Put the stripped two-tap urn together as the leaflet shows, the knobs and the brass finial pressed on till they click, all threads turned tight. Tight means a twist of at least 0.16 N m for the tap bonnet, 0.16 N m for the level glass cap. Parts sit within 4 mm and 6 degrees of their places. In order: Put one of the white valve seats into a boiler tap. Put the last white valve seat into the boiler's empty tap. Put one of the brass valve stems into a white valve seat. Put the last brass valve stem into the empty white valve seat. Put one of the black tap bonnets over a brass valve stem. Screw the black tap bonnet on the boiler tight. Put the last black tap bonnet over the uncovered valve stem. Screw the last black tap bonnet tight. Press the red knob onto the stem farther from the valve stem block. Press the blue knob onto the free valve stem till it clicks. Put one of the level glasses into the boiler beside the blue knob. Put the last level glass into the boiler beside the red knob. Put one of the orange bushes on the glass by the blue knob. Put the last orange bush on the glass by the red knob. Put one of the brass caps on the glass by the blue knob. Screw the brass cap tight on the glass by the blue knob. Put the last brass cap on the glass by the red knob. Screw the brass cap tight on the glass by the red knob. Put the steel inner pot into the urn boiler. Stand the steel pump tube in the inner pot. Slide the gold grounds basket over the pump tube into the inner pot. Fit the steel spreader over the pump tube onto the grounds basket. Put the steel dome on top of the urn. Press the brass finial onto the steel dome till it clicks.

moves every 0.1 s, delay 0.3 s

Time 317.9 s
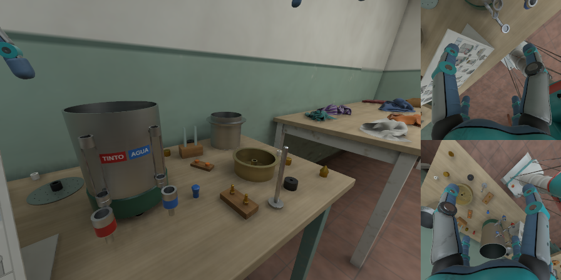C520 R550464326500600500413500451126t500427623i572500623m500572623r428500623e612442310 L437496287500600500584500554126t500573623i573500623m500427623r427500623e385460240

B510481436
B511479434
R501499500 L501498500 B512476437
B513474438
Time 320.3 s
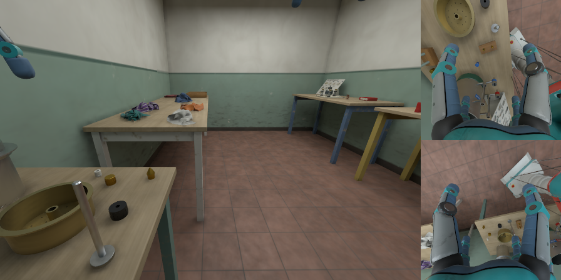C521 R546466325500600500414500449126t500427623i572500623m500572623r428500623e610443309 L434497282500600500583500556126t500573623i573500623m500427623r427500623e384461234

hold
hold
hold
hold
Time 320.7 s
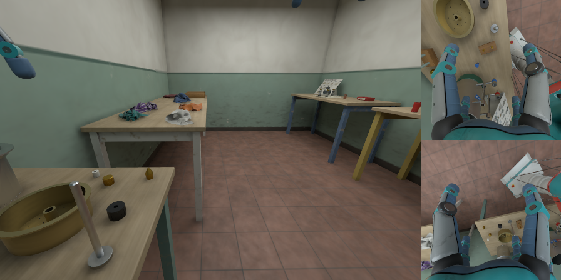C521 R547466325500600500414500449126t500427623i572500623m500572623r428500623e610443308 L434497283500600500583500556126t500573623i573500623m500427623r427500623e384461235

L497498496t500496500i496500500m500504500r504500500 B500500500
L494496491t500488500i488500500m500512500r512500500e494490490
L488493485t500488500i488500500m500512500r512500500e489486482
R502499498 L483491480t500490500i489500500m500511500r511500500e485489476
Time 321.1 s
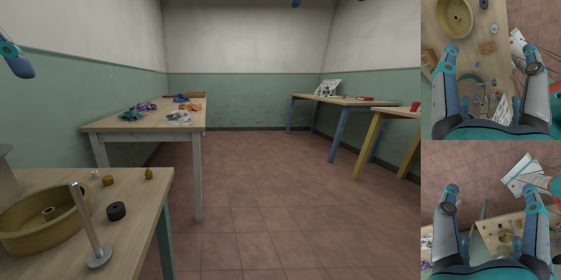C521 R550469328500600500415500448126t500427623i572500623m500572623r428500623e614447312 L439500284500600500582500557126t500573623i573500623m500427623r427500623e389464235

L477490471t500494500i489500500m500511500r511500500e481499471
L469490463500499501500t500495500i489500500m500511500r511500500e477505463
L462491458t500495500i489500500m500511500r511500500e476502452
L460492455499499500500t500494500i489500500m500511500r511500500e478498443
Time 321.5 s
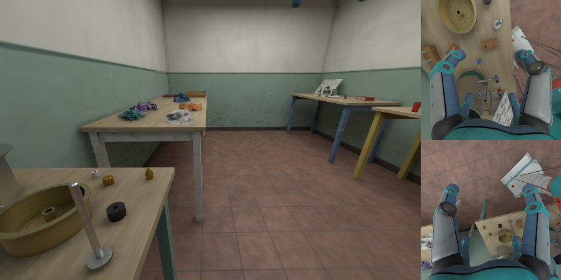C521 R547466325500600500414500449126t500427623i572500623m500572623r428500623e610443308 L430495277500600500583500556106t500560623i560500623m500440623r440500623e379456227

R501498499 L460494453499498501500t500493500i489500500m500511500r511500500
R500498499 L460496452t500492500i488500500m500512500r512500500
L460498453499498501500t500491500i488500500m500512500r512500500
L460500454500498501500t500491500i495500500m500505500r505500500
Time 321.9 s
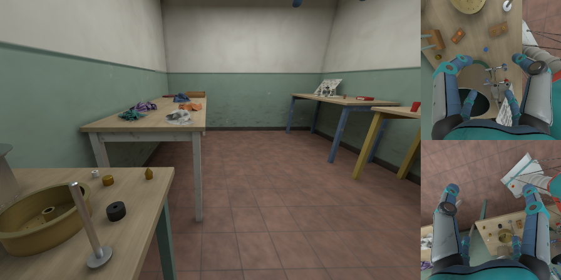C521 R547466325500600500414500449126t500427623i572500623m500572623r428500623e610443308 L414491259499600500582501557087t500553624i547500624m500453624r453500624e369457206

L461502454500498501500t500489500i494500500m500506500r506500500
L461504454499497501500t500488500
L461507455499497501500t500492498i486500496m500514496r514500496
L460509454500497502500t500497500i498500500m500502500r502500500
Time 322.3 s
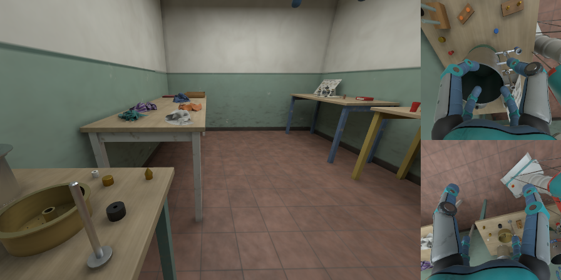C521 R547466325500600500414500449126t500427623i572500623m500572623r428500623e610443309 L396491238498600500581502559064t500542624i535500624m500465624r465500624e367456175

L461511454500497502500t500498500i501500500m500499500r499500500e539478450
L461513455500497502500
L461516456500497502500
L461519456500496503500
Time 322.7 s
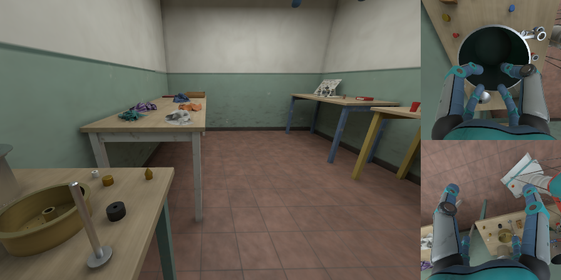C521 R550469328500600500415500448126t500427623i572500623m500572623r428500623e614447312 L384498218496600499577504564044t500532623i526500622m500474622r474500622e386451147

L463521456500497503500
L464523456500497502500
L464525458500497502500
L464527460500497502500
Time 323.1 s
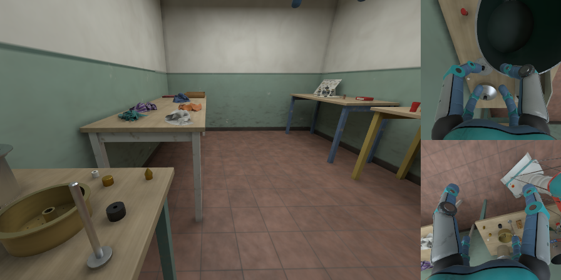C521 R550469328500600500415500448126t500427623i572500623m500572623r428500623e614447312 L367505198493600498573506568047t500530623i530500623m500470623r470500623e401444133

L466530461500497502500
L467533461499498502500e492508502
L468535463499498502500e487511504
L469538465500498502500e483513507
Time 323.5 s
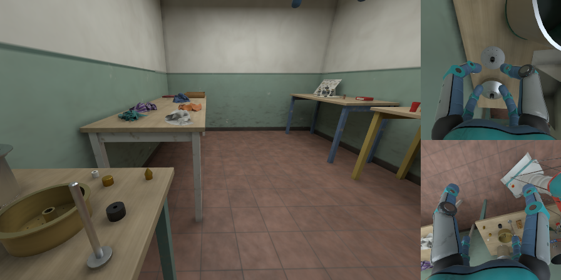C521 R550469328500600500415500448126t500427623i572500623m500572623r428500623e614447312 L351517178491600498570508571047t500530623i530500623m500470623r470500623e405442131

L471541467
L472543469500498501500
L475544472
L479544476500499502500
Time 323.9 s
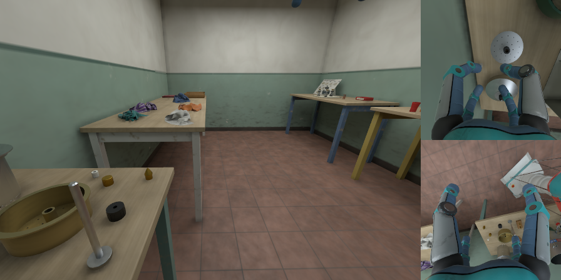C521 R550469328500600500415500448126t500427623i572500623m500572623r428500623e614447312 L337533161489599497568510573047t500530623i530500623m500470623r470500623e400446133

L483541482
L487537487
L492530492499499501500
L495523495
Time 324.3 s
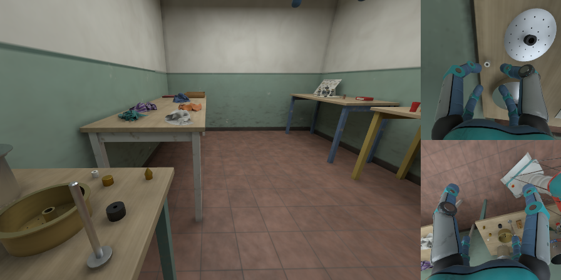C521 R550469328500600500415500448126t500427623i572500623m500572623r428500623e614447312 L326553149488599497566510574047t500530623i530500623m500470623r470500623e389455140

L497515497
L499509499
L500504500
hold
